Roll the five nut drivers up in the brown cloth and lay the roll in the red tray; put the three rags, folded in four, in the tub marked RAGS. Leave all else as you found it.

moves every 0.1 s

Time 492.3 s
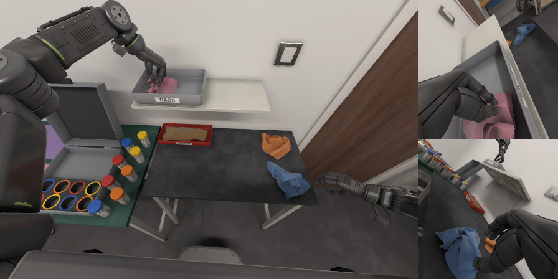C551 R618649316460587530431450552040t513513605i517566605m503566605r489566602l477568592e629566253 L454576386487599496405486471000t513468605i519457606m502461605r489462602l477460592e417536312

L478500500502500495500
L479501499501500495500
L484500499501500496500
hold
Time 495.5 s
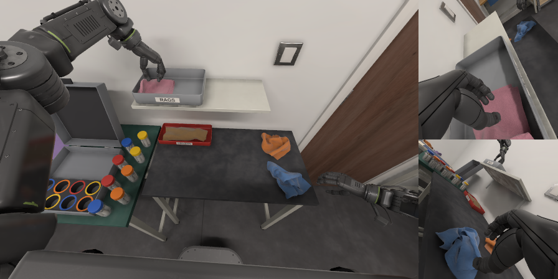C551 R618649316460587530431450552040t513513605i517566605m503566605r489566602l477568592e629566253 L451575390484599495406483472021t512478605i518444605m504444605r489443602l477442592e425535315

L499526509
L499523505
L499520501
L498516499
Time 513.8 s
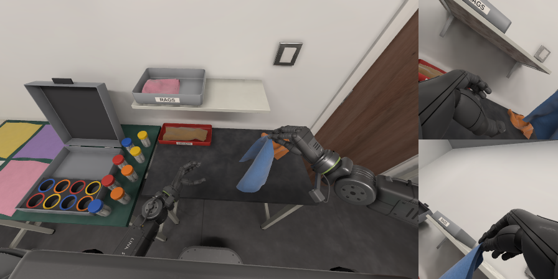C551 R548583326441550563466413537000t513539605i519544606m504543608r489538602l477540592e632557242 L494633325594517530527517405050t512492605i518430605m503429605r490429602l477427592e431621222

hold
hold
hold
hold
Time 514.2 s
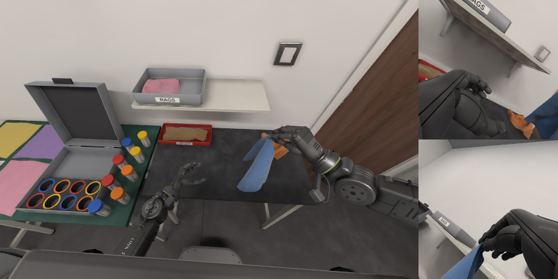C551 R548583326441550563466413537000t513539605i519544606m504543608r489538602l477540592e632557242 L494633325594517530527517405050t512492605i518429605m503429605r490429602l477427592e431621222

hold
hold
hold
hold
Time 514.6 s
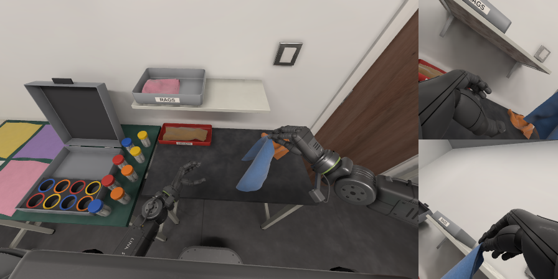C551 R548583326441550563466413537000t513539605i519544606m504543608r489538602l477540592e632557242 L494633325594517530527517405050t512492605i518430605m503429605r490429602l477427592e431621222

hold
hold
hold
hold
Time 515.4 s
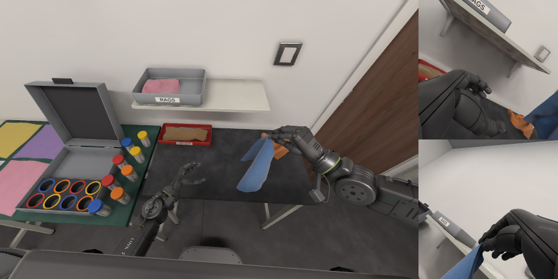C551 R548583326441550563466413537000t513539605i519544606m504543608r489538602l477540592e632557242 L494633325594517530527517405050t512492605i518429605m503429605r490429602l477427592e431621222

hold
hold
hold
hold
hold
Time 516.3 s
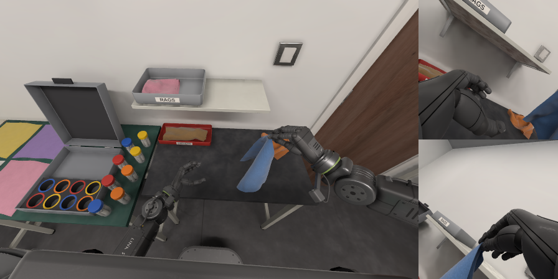C551 R548583326441550563466413537000t513539605i519544606m504543608r489538602l477540592e632557242 L494633325594517530527517405050t512492605i518430605m503429605r490429602l477427592e431621222

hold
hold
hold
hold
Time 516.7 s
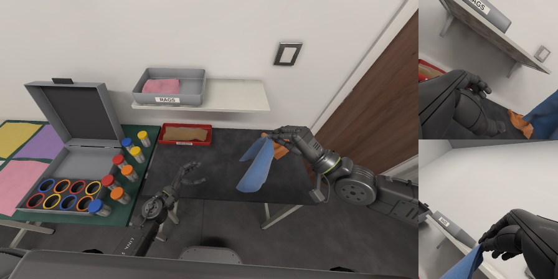C551 R548583326441550563466413537000t513539605i519544606m504543608r489538602l477540592e632557242 L494633325594517530527517405050t512492605i518429605m503429605r490429602l477427592e431621222

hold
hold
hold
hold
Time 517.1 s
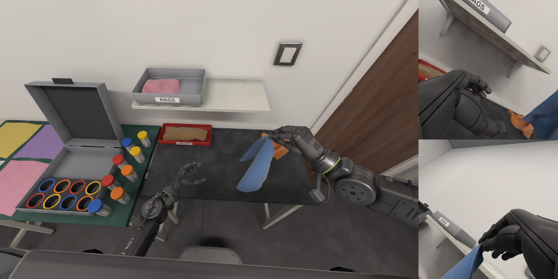C551 R548583326441550563466413537000t513539605i519544606m504543608r489538602l477540592e632557242 L494633325594517530527517405050t512492605i518430605m503429605r490429602l477427592e431621222

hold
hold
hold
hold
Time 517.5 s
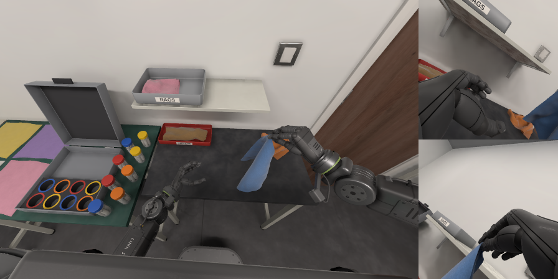C551 R548583326441550563466413537000t513539605i519544606m504543608r489538602l477540592e632557242 L494633325594517530527517405050t512492605i518429605m503429605r490429602l477427592e431621222

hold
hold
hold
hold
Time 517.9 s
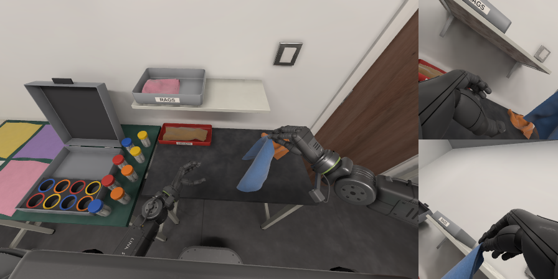C551 R548583326441550563466413537000t513539605i519544606m504543608r489538602l477540592e632557242 L494633325594517530527517405050t512492605i518430605m503429605r490429602l477427592e431621222

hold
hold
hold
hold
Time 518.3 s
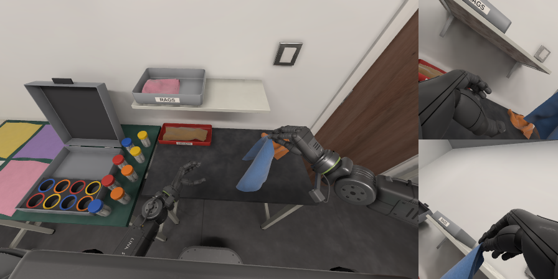C551 R548583326441550563466413537000t513539605i519544606m504543608r489538602l477540592e632557242 L494633325594517530527517405050t512492605i518430605m503429605r490429602l477427592e431621222

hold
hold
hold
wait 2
L513501510500503500500t500499500i500501500m500501500l500501500e490504523
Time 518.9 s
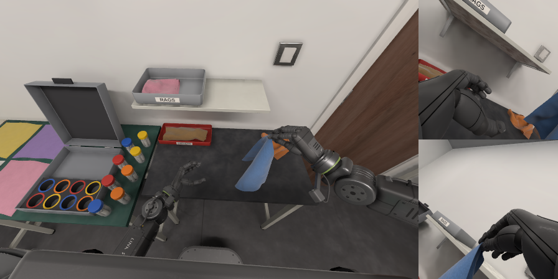C551 R548583326441550563466413537000t513539605i519544606m504543608r489538602l477540592e632557242 L494633325594517530527517405050t512492605i518429605m503429605r490429602l477427592e431621222

L526503521499507499500m500501500r500501500l500502500e484506546
L534504527498509499500t500495500i500504500e484506560
L535505528498510499500t500498500i500502500m500502500r500502500e490503560
L534504526498510499500t500496500i500503500l500501500e497501557
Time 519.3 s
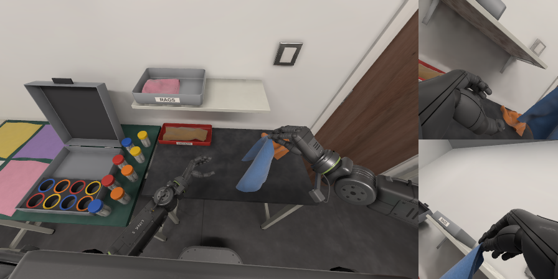C551 R548583326441550563466413537000t513539605i519544606m504543608r489538602l477540592e632557241 L505634333596516521518515403045t512489605i518432605m503431605r490430602l477429592e428623239

L533504523499510499500t501491499i500505500m500504500r500502500l500502500e502499552
L532504519499510499500t500499500i500501500m500501500
L530504515498510499500t500501500r500502500
L529504511498509499500m500501500
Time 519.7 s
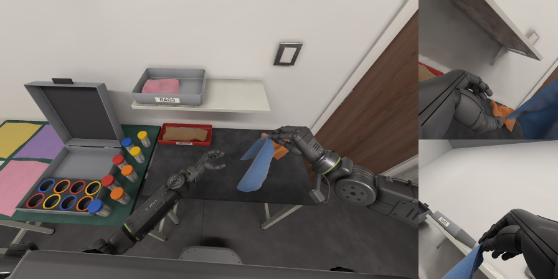C551 R548583325441550563466413537000t513539605i519544606m504543608r489538602l477540592e632557241 L516636340598514510508514401038t513485604i518435605m503433605r490432602l477431592e431624256

L528503508499507500500l500501500
L527503504499505500500
L526503502t500499500r500501500
L525503500t500499500i500501500
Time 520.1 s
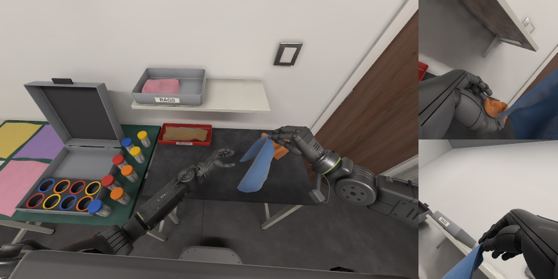C551 R548583325441550563466413537000t513539605i519544606m504543608r489538602l477540592e632557241 L526637342599514502500512401041t513487605i518434605m503434605r490433602l477432592e437623263

L524503500i500500501l499501500e518501508
L523502500i500501500m500501500e518501507
L522503499m500501500r500501500l500501500e519501505
L521502498t500495500i500503500m500501500
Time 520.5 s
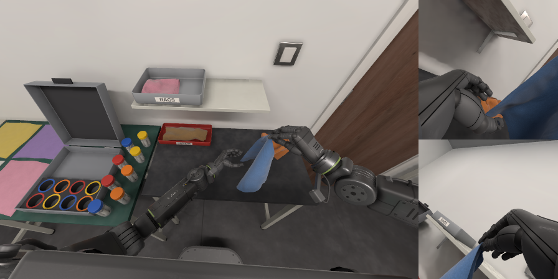C551 R548583325441550563466413537000t513539605i519544606m504543608r489538602l477540592e631556241 L535638343599514501499512401039t513486605i518434605m503434605r490434602l477433592e444624265

L519502498t500499500i500501500
L512501498
Lt500502500
L500500499
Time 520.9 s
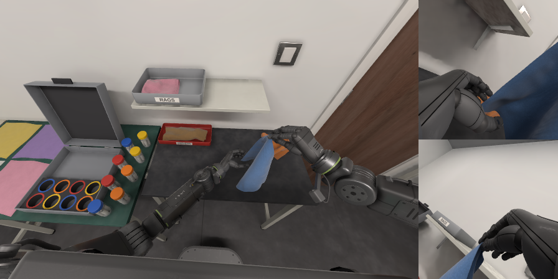C551 R548583325441550563466413537000t513539605i519544606m504543608r489538602l477540592e631557241 L541639342599514501500512401037t513485605i518436605m503435605r490435602l477433592e448624265

hold
hold
hold
hold
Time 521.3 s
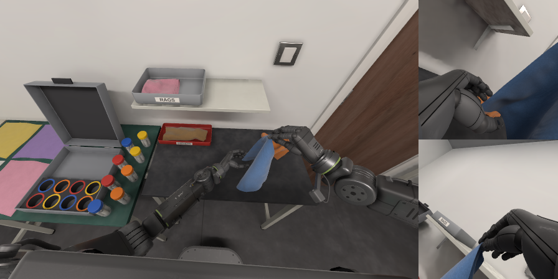C551 R548583325441550563466413537000t513539605i519544606m504543608r489538602l477540592e631557241 L541639343599514501500512401038t513486605i518436605m503435605r490435602l477433592e449624265

hold
hold
L499499499
hold
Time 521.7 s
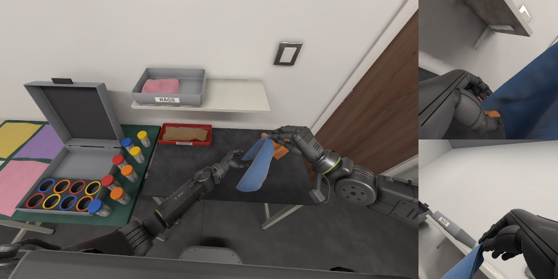C551 R548583325441550563466413537000t513539605i519544606m504543608r489538602l477540592e631557241 L541639343599514501500512401038t513486605i518436605m503435605r490435602l477433592e449624265

hold
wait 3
Lt500499500l500499500
Lr500504500l500504500
Lt500493499i500503500m500502500
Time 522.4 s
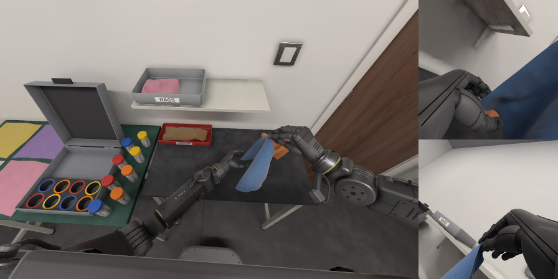C551 R548583325441550563466413537000t513539605i519544606m504543608r489538602l477540592e631557241 L541639342599514501500512401037t513485605i518436605m503435605r490435602l477433592e449624265

Lt500497500m500503500r500502500l500501500
Lt500496500m500501500r500502500l500502500
Lt501488498i500506499m500504499
Lt500498500i500501500m500501500r500503500l500504500
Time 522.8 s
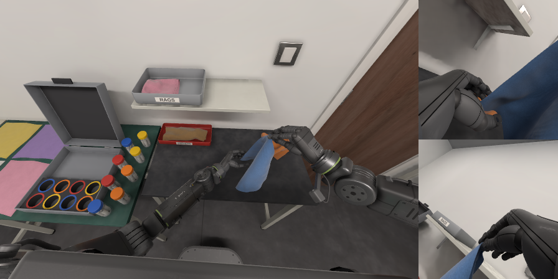C551 R548583325441550563466413537000t513539605i519544606m504543608r489538602l477540592e631557241 L541639342599514501500512401028t513479604i518439605m503438605r490439602l477437592e449624265

Lt500493499i500504500m500503500r500504500l500505500
Lt499503501i500500501r500503500l500501500
Lt500500501m500501500l500502500
Lt501492498i500505499m500503499r500503500l500504500
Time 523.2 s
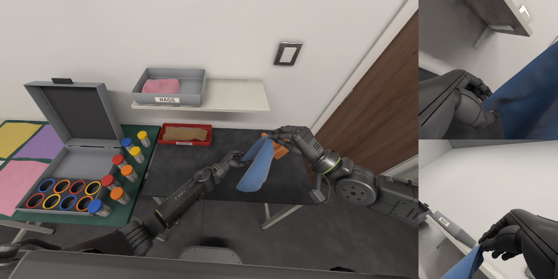C551 R548583325441550563466413537000t513539605i519544606m504543608r489538602l477540592e631557241 L541639342599514501500512401022t513476604i518442605m504440605r490442602l477440592e449624265

Lt500499500i500503500m500502500l500502500
Lt500499500i500505500m500504500r500504500l500504500
Lm500504500
Lm500504501
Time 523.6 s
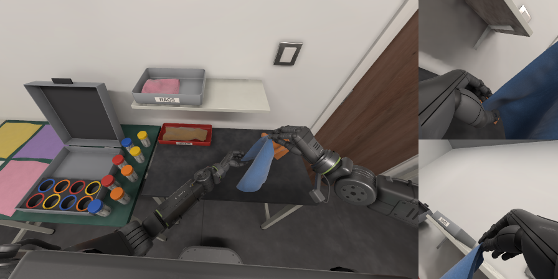C551 R548583325441550563466413537000t513539605i519544606m504543608r489538602l477540592e631557241 L541639342599514501500512401016t513474604i518446605m504444605r490446602l477444592e449624265

Lt500497499i500502499m499500500
Lt501489497i500507498m500502499r500502500l499502500
Lt500497500i500504500m500505500r500504500l500504500
Lm500504500l500504500
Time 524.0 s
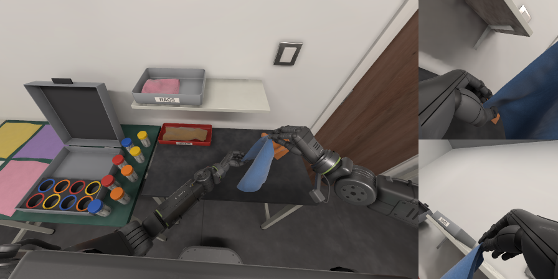C551 R548583325441550563466413537000t513539605i519544606m504543608r489538602l477540592e631557241 L541639342599514501500512401005t513467603i518452604m503447605r490448602l477446592e449624265

Lt499503502m500504501
Lt500498500i500501500m500500499r500505500l500505500
Lt501489497i499506498m500502499l500505500
Lt500498500i500501500m500501500r500502500l500501500
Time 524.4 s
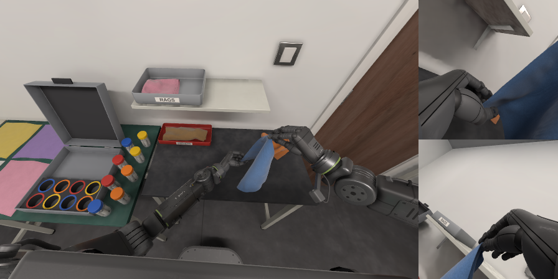C551 R548583325441550563466413537000t513539605i519544606m504543608r489538602l477540592e631557241 L541639342599514501500512401002t513467603i518453605m503450604r490453602l477452592e449624265

Lt500495498i500503499m500503500r500503500l500503500
Lt499500502i500503501m500503501r500505500l500506500
Lt500499501m500504500
Lt500498501i500505500m500504500r500506500l500506499
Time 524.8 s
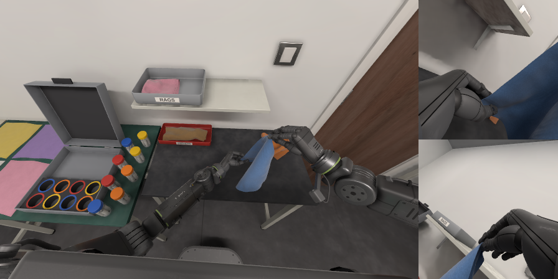C551 R548583325441550563466413537000t513539605i519544606m504543608r489538602l477540592e631557241 L541639342599514501500512401000t513466605i518454606m503453605r490458602l477457592e449624265

Lt500495500i500507498m500505500
Lt500494500i500507498m500505500
Lt500493499m500505500
Li499504499m500502499
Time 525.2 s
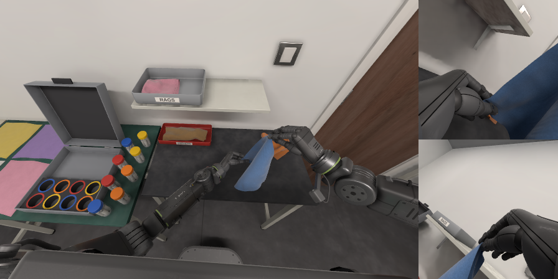C551 R548583325441550563466413537000t513539605i519544606m504543608r489538602l477540592e631557241 L541639342599514501500512401000t512467606i518456606m503457606r490462603l477460591e449624265

Lt502482494i499510496m501506497
Lt503473490i498514494m501508496
Lt503470487i498516493m501509496
hold
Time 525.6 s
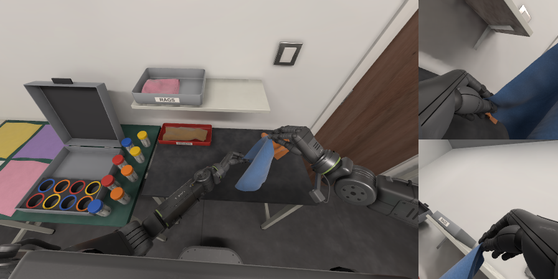C551 R548583325441550563466413537000t513539605i519544606m504543608r489538602l477540592e631557241 L541639342599514501500512401000t512463605i520456606m503458606r490462603l477460591e449624265

hold
hold
hold
hold
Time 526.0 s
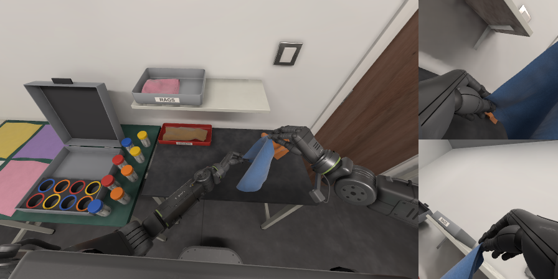C551 R548583325441550563466413537000t513539605i519544606m504543608r489538602l477540592e631557241 L541639342599514501500512401000t511461605i518455606m503458606r490462603l477460591e449624265

hold
hold
hold
hold
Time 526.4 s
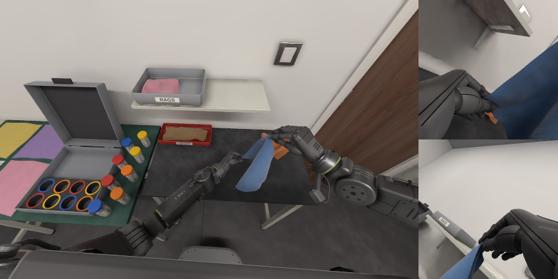C551 R548583325441550563466413537000t513539605i519544606m504543608r489538602l477540592e631557241 L541639342599514501500512401000t511461605i518455606m503458606r490462603l477460591e449624265

hold
hold
hold
hold
R500499492500498499500 L497493503507499501500
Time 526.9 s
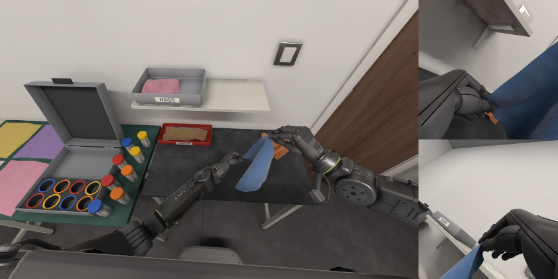C551 R548583325441550563466413537000t513539605i519544606m504543608r489538602l477540592e631557241 L541639342599514501500512401000t511461605i518455606m503458606r490462603l477460591e449624265

R502498486500497499500 L495487507514499502500
R503498483500496499500 L494482509518500503500
R503498482500495499500 L494481509518500504500
R503499483499495499500 L495480509519500503500
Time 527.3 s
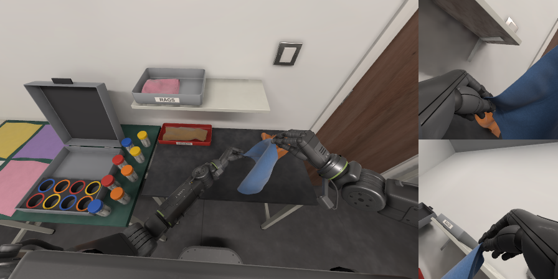C551 R549582320439550561464414535000t513539605i519544606m504543608r489538602l477540592e632550239 L540634346598517504499530405000t511461605i517455606m503458606r490462603l477460591e452624264

R502500484499495499500 L495481509519499503500
R502502485499495499500 L495481508519499503500
R502503484499495499500 L495481508519499503500
R502505485500495499500 L495480507519500503500
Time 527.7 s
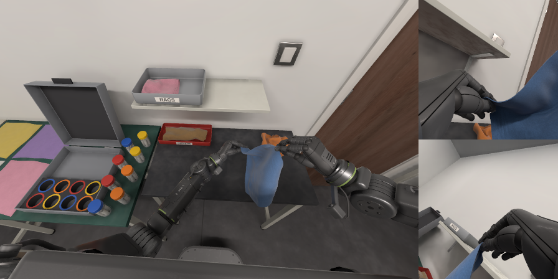C551 R550583315436552556461414534000t513539605i519544606m504543608r489538602l477540592e631543238 L538628349598520509498552414000t511461605i517455606m503458606r490462603l477460591e455624264

R502506486500495499500 L495481506518500503500e503497508
R502507486499495499500 L495482506518500503500e502497509
R502508486499495499500 L495483505519500503500e501497510
R501510487499495498500 L496483505519500503500e500497511
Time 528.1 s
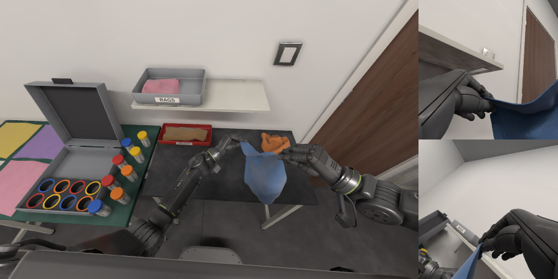C551 R551586310433553552458415532000t513539605i519544606m504543608r489538602l477540592e631539237 L537622352597521514495570428000t511461605i517455606m503458606r490462603l477460591e456623267

R501511488499495498500 L496484504519500503500e500497510
R501513488499495499500 L496485504519500503500e499496511
R502514489500495499500 L496485503519500503500e498496511
R501516489499495499500 L496486502518500503500e499496511
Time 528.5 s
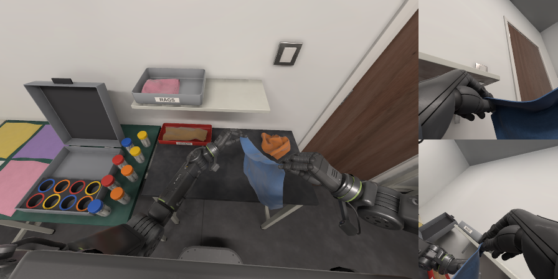C551 R552591306431554548455416530000t512539605i519544606m504543608r489538602l477540592e631539238 L536616354596521519492584447000t511461605i517455606m503458606r490462603l477460591e456622271

R501516490499495499500 L497487502518499503500e501496509
R500518491499496499500 L497487502519499503500e503496509
R500519491499496499500 L497488501519500503500e504496508
R500520492499495499500 L497488500519500503500
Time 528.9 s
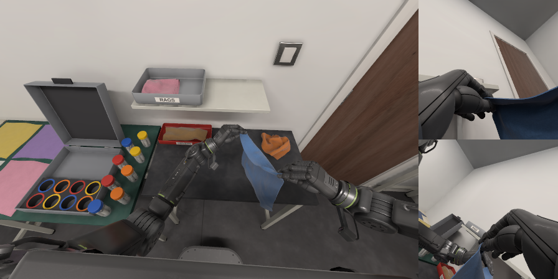C551 R553596303429555544453417529000t512539605i519544606m504543608r489538602l477540592e631543238 L535612355595520524489593465000t511461605i517455606m503458606r490462603l477460591e456621274

R500520493499495499500 L498488499519500503500
R500520494500495498500 L498488498519500503500
R499520494500496498500 L498489498517500503500
R499514496 L498493498512500502500
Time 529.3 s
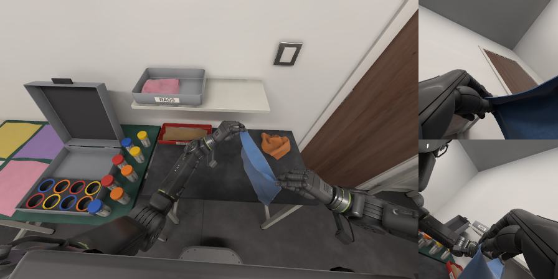C551 R553605300427556539450417526000t512539605i519544606m504543608r489538602l477540592e632549239 L534608355594518530484598490000t511461605i517455606m503458606r490462603l477460591e456620276

R499507497499498499500
hold
hold
hold
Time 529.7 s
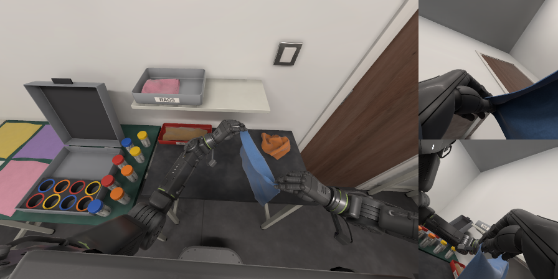C551 R553607300427557537449418526000t512539605i519544606m504543608r489538602l477540592e632551239 L534607355594517530484599495000t511461605i517455606m503458606r490462603l477460591e457619277

L499499499
hold
hold
L499498498
